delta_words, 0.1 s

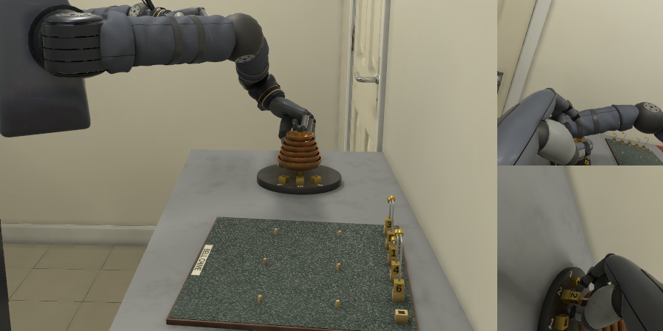R 116 446 1589, -1 80 -60, 100 -4 -6, 9, tips 15 30 124, 15 64 126, 6 44 66, -10 41 59, -22 40 53. L -112 180 1672, 31 36 -88, -93 33 -19, 11, tips 15 -28 124, 15 -65 126, 6 -43 74, -10 -40 67, -21 -39 59. Base. Camera 491, 0 29 96, 100 0 0

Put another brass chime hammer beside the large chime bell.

R up 1 away 3 close 1t500500500i501499500m500500506r500499505l501499504 L open 1t500500500i500500500m500500500r500500500l500500500
